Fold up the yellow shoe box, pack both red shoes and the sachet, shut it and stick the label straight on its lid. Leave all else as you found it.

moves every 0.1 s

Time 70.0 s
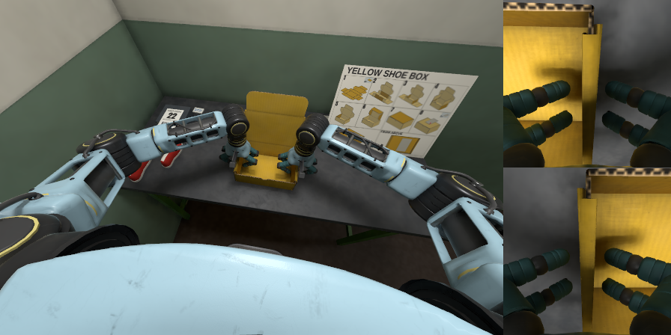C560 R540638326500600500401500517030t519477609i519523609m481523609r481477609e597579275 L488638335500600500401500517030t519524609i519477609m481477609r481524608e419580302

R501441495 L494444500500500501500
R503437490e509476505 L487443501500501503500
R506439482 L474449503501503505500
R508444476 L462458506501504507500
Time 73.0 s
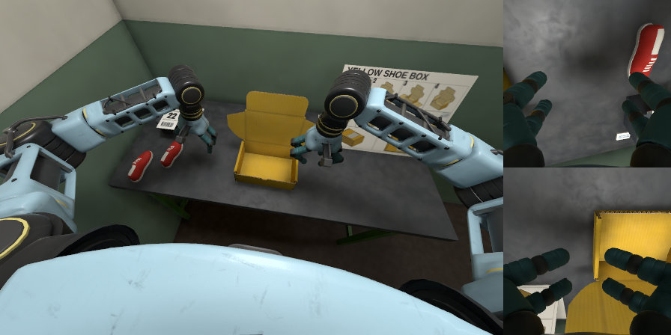C560 R543606316500600500401500516030t519477609i519524609m481524609r481476609e606565275 L452616342484599504405483525097t519558631i519444631m481445631r481555631e398567296

Lm500485501
Lt500505500r500507500
hold
L499499499t500496500i500506500m500506500r500493500
L493500500t500488500i500512500m500512500r500488500
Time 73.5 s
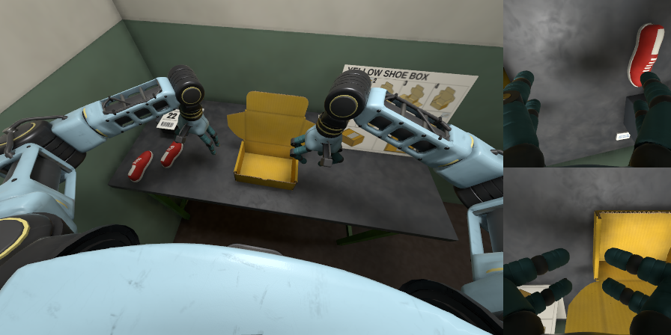C560 R543606316500600500401500516030t519477609i519524609m481524609r481476609e606565275 L452615342484599504405483525111t519565631i519435631m481435631r481565631e398567296

L485501500m500512500r500488500
L471503501t500490500i500510500m500511500r500489500
R500499499 L457504501t500489500i500510500m500511500r500489500
L447505502t500489500i500511500m500511500r500489500
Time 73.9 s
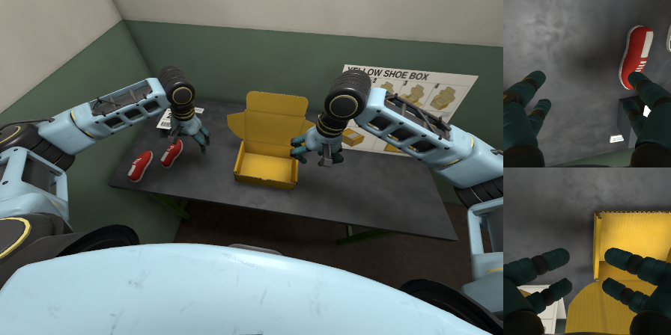C560 R543606316500600500401500516030t519477609i519524609m481524609r481476609e606565274 L444616342484599504405483525085t519550632i519448632m481449631r481550631e393565292

L442505503t500490500i500510500m500511500r500489500
L441506503t500489500i500510500m500511500r500489500
L444505503t500490500i500511500m500511500r500490500
L454504502t500496500m500505500r500495500
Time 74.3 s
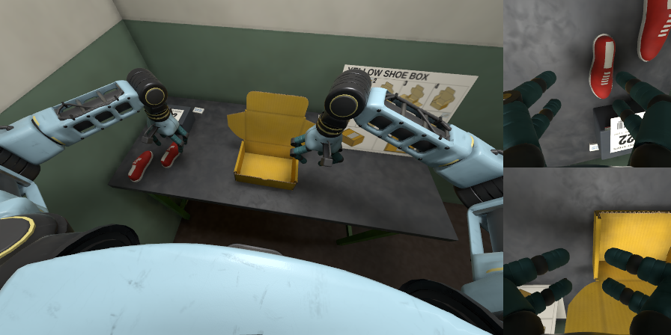C560 R543605317500600500401500516030t519477609i519524609m481524609r481476609e606565275 L426618344484599504405483525060t519537632i519460632m481462631r481538631e385561282

L466503501t500497500i500504500m500505500r500495500
L480501500t500498499i500501499r500498499
Lt500494499i500506499m500508499r500492499
Lt500498499i500504499m500503499r500496499
